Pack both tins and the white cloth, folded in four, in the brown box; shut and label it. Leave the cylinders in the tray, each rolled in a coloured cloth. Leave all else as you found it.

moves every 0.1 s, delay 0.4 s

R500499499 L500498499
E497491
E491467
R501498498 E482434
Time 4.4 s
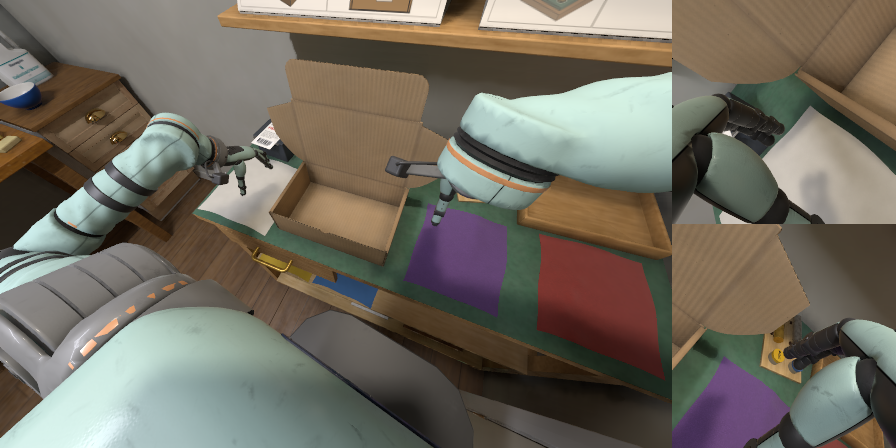C560 R539578305500600500552500586081t513490603i518589604m503590605e593512256 L442605346500600500448500414081t513510603i518411604m503411605e378575276 E531552

E473401
E467378
E465370
E467376
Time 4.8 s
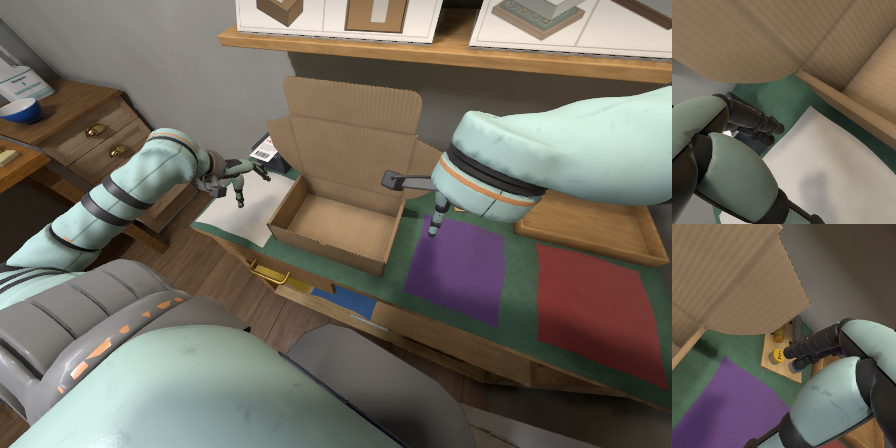C553 R537580305500600500549500587081t513490603i518589604m503590605e592514258 L438607343500600500451500413081t513510603i518411604m503411605e377577270 E529545

E472398
E481431
hold
hold
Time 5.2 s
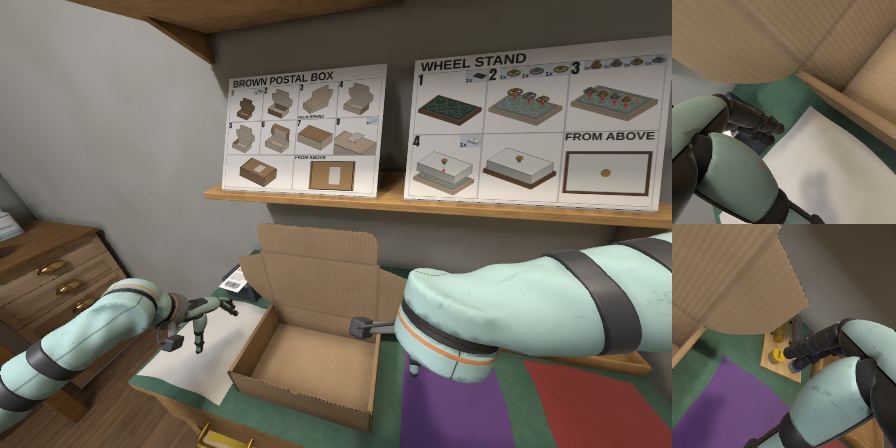C523 R524591306500600500535500594081t513490603i518589604m503590605e587526268 L421618328500600500465500406081t513510603i518411604m503411605e371589247 E521514

hold
hold
hold
hold
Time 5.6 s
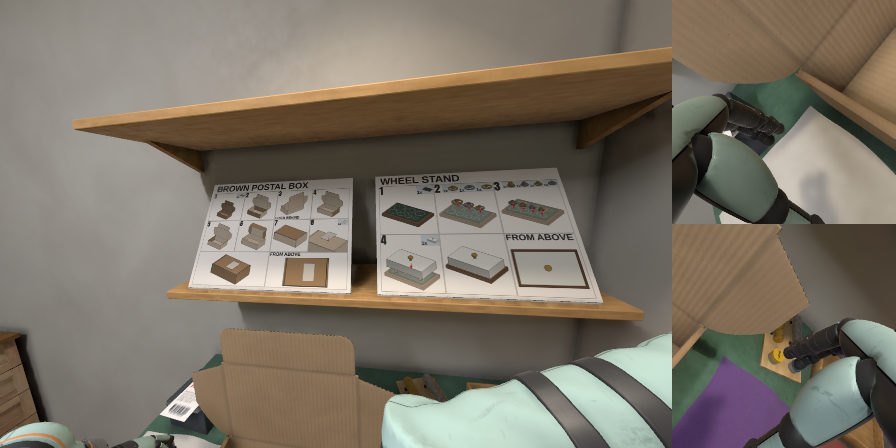C510 R519596308500600500528500596081t513490603i518589604m503590605e584531274 L414623323500600500472500404081t513510603i518411604m503411605e370594239 E517500

hold
E491510
E468535
E437568
E410597
E395613
E396612
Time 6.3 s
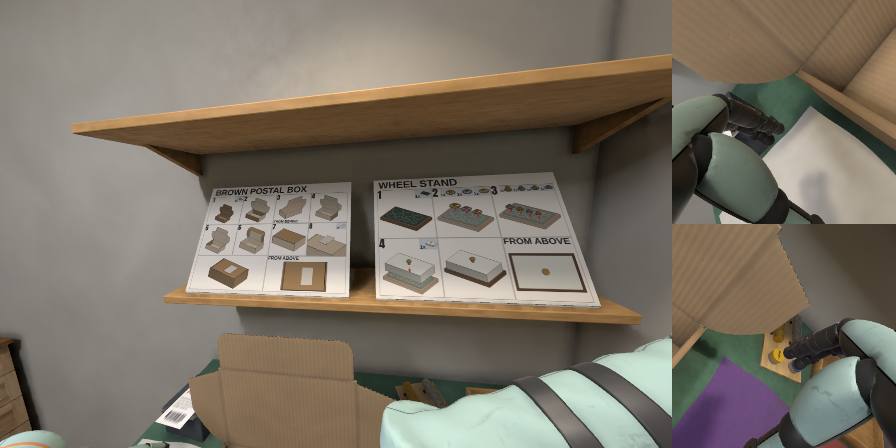C511 R517596308500600500526500597081t513490603i518589604m503590605e583530276 L412623321500600500474500404081t513510603i518411604m503411605e370594236 E516501

E414592
E445558
hold
hold
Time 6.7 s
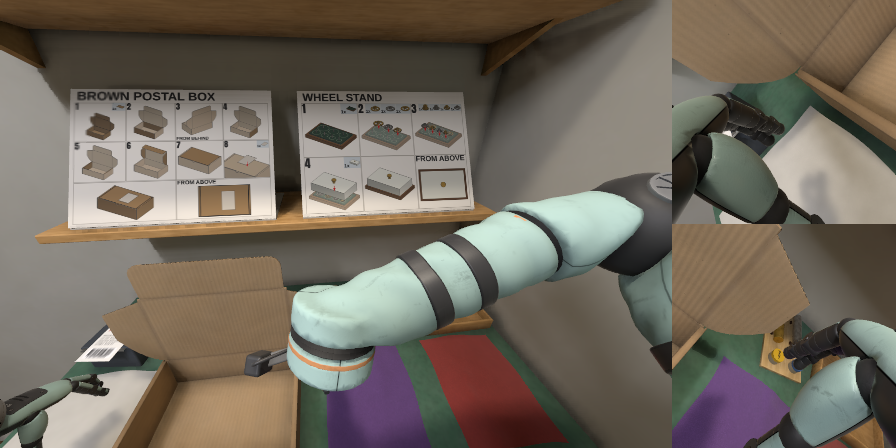C534 R487587309500600500489500599081t513490603i518589604m503590605e560521302 L384614283500600500511500401081t513510603i518411604m503411605e376584188 E494525

hold
hold
hold
hold
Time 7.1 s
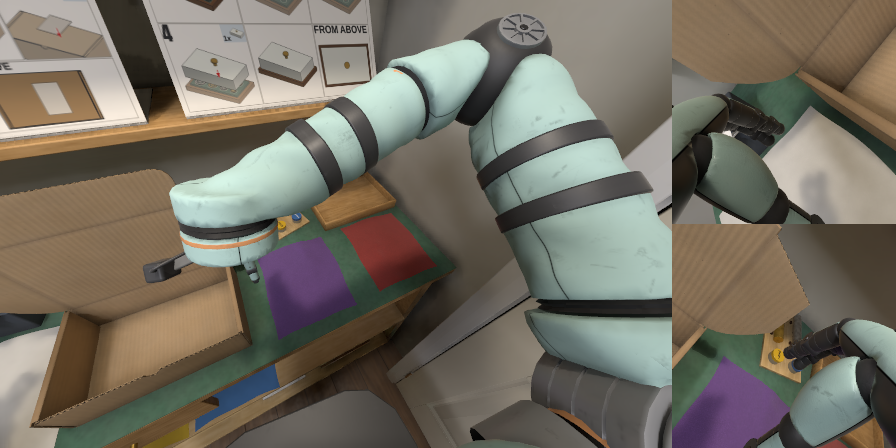C549 R468581305500600500466500594081t513490603i518589604m503590605e540516316 L374608256500600500534500406081t513510603i518411604m503411605e388579162 E480540

R505503508500498500500
R509508518500495500500
R513511528500492501500t500505501i500497501m500498500 L502498500
R516514534500491501500t500502501i500498501
R517516536501490500500t500504501i500497501
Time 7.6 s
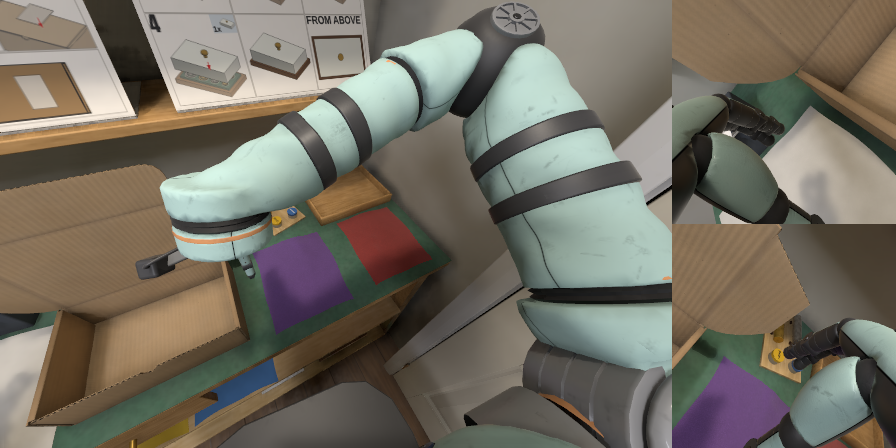C549 R468582307500600500465500594081t513490603i518589604m503590605e541516317 L374608255500600500534500406081t513510603i518411604m503411605e389579162 E480540

R516517536501490500500t500501500m500498500
R511517536500491500500m500498500
R506518535500492500500t500501500i500499500m500497500
R501521535500492501500t500504501m500499500
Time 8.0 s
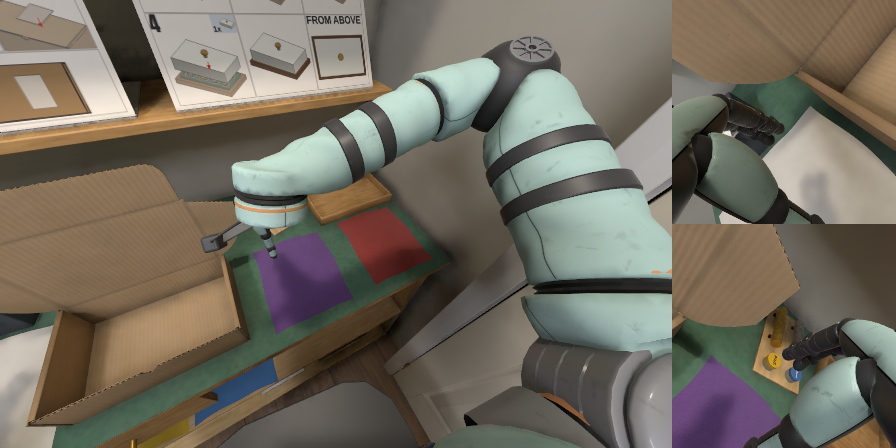C549 R474589321500600500452500588081t513493604i518587605m503588605e554523321 L374608255500600500534500406081t513510603i518411604m503411605e388579161 E480540

R496522534500493501500t500509502i500497501m500498501
R492523534501493501500t500502500i500500499m500497500
R491523533501493501500t500501500i500501499m500495500
R491521531501494501500t500498499i500502499
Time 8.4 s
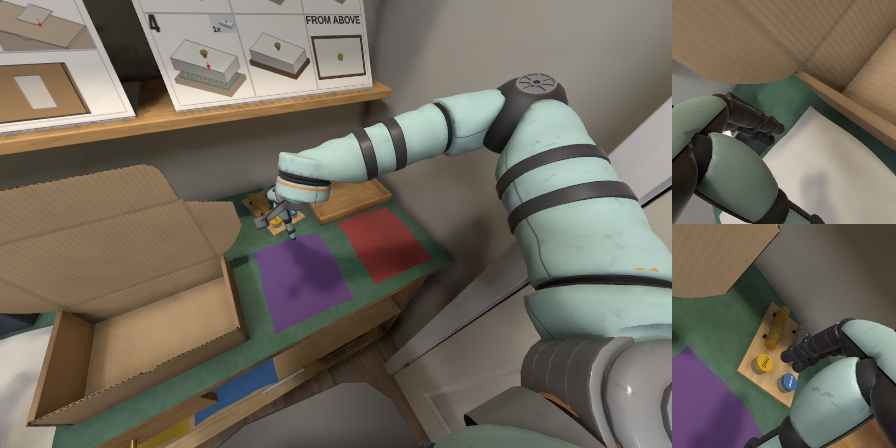C549 R476598337500600499441501581077t513495604i518583606m503585605e562532323 L374608255500600500534500406081t513510603i518411604m503411605e388579161 E480540

R492519528501495501500t500500499
R494515522500496501500
R496509515500497501500i500503498
R497503507t500505501i500504499m500498500
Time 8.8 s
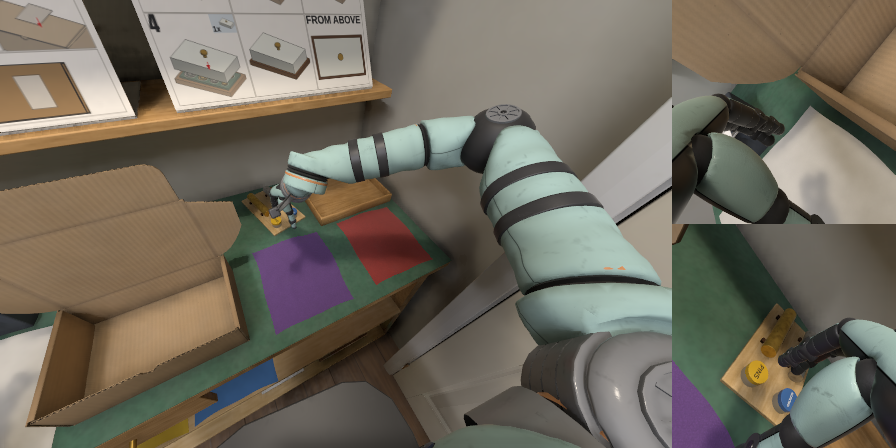C549 R472608352500600500433500574070t513498605i517579607m503581605e559541325 L374608255500600500534500406081t513510603i518411604m503411605e388579161 E480540

Rt499500500i500506498m500499500
R501499499501500500500t500499500i500503498
Ri500502499
Ri500502499
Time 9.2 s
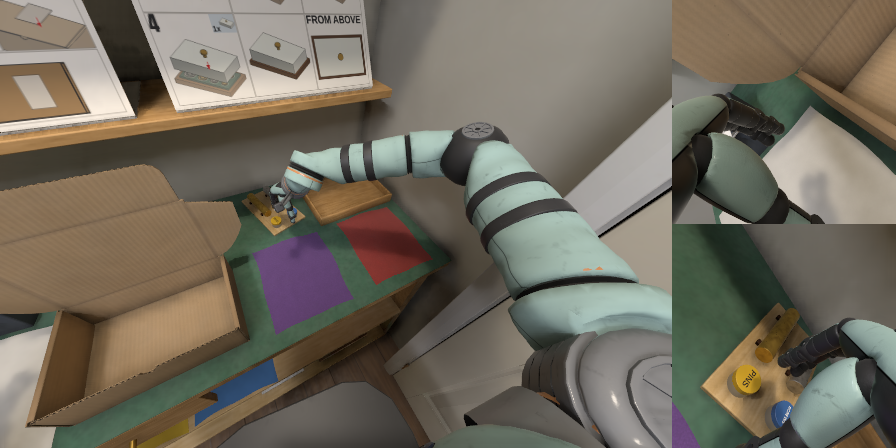C549 R470613359500600499429500571068t513499604i517579607m503580605e555546325 L374608255500600500534500406081t513510603i518411604m503411605e388579161 E480540

hold
hold
R502497499t500502500i500507498
Rt500508501i500503499m500498500
Rt500514501i500499500m500496500
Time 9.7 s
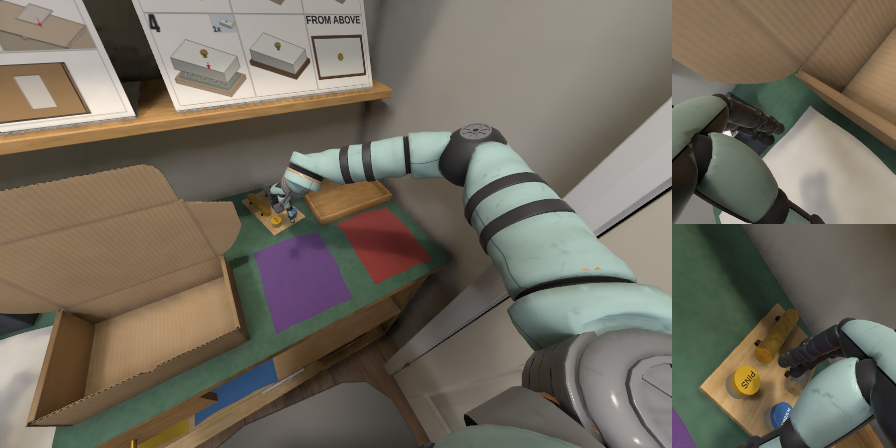C549 R470614359500600500429500571068t513499604i517579607m503580605e555546326 L374608255500600500534500406081t513510603i518411604m503411605e388579161 E480540

R501498499i500496501m500496500
Rt500494499i501503498m500502500
Ri501506498
R499501501t500490499i501502498m500502500
R495505503
